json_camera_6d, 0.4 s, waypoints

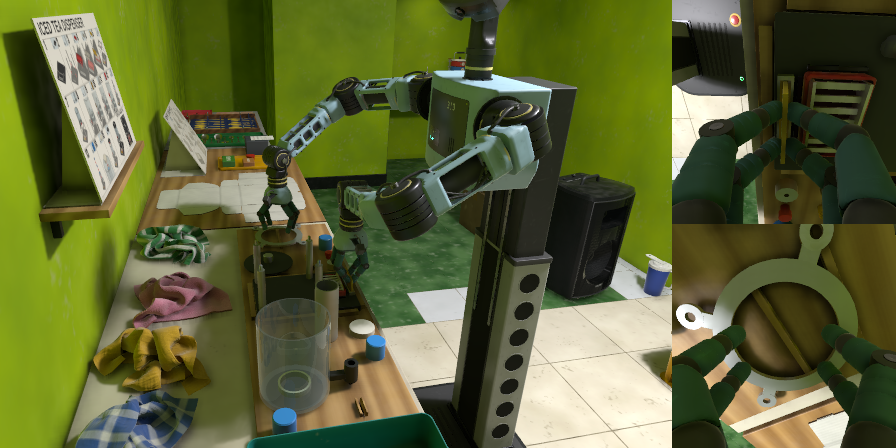R -181 5 1588, -2 92 40, -95 -13 27, 61, tips 19 -39 131, 19 39 131, -19 39 131, -19 -39 131. L 33 130 1295, -3 91 41, -97 7 -23, 0, tips 18 8 130, 19 -7 131, -19 -8 131, -19 7 131. Base. Camera 1484, 2 -92 -40
{"right": {"position": [-0.181, 0.005, 1.588], "rotation": [-0.301, 0.373, -0.878, -0.953, -0.134, 0.270], "gripper": 0.061, "thumb": [0.019, -0.039, 0.131], "index": [0.019, 0.039, 0.131], "middle": [-0.019, 0.039, 0.131], "ring": [-0.019, -0.039, 0.131]}, "left": {"position": [0.033, 0.130, 1.295], "rotation": [0.241, 0.406, -0.881, -0.970, 0.073, -0.232], "gripper": 0.000, "thumb": [0.018, 0.008, 0.130], "index": [0.019, -0.007, 0.131], "middle": [-0.019, -0.008, 0.131], "ring": [-0.019, 0.007, 0.131]}, "base": [0.000, 0.000, 0.000]}

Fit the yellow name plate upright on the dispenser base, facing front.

{"right": {"position": [-0.181, 0.005, 1.588], "rotation": [-0.301, 0.374, -0.877, -0.953, -0.134, 0.270], "gripper": 0.062, "thumb": [0.019, -0.039, 0.131], "index": [0.019, 0.039, 0.131], "middle": [-0.019, 0.039, 0.131], "ring": [-0.019, -0.039, 0.131]}, "left": {"position": [0.033, 0.136, 1.297], "rotation": [0.242, 0.406, -0.881, -0.970, 0.072, -0.233], "gripper": 0.000, "thumb": [0.018, -0.005, 0.123], "index": [0.020, 0.014, 0.119], "middle": [-0.018, 0.014, 0.118], "ring": [-0.018, -0.016, 0.117]}, "base": [0.000, 0.000, 0.000]}
